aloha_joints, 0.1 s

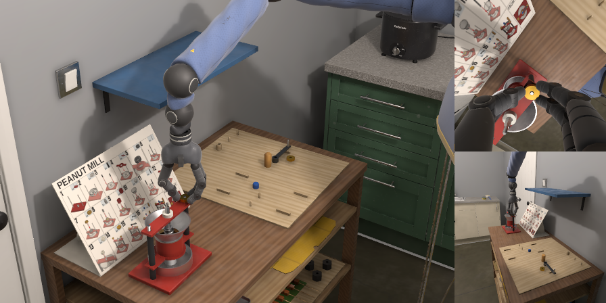R joints 93 25 -116 83 -65 5 -33, 860 -149 1005, 0 0 -100, -100 -2 0, 18, tips 0 -20 176, 15 20 177, -15 21 178. Torso joints 922. Base. Camera 714 1522 2129, 1 -86 -51, -100 0 -1
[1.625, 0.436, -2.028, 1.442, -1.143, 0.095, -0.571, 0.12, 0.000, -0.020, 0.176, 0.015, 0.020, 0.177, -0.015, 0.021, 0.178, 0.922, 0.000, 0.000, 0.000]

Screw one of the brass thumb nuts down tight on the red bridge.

[1.582, 0.451, -1.952, 1.432, -1.197, 0.054, -0.161, 0.02, 0.000, -0.007, 0.171, 0.015, 0.011, 0.174, -0.015, 0.009, 0.174, 0.924, 0.000, 0.000, 0.000]
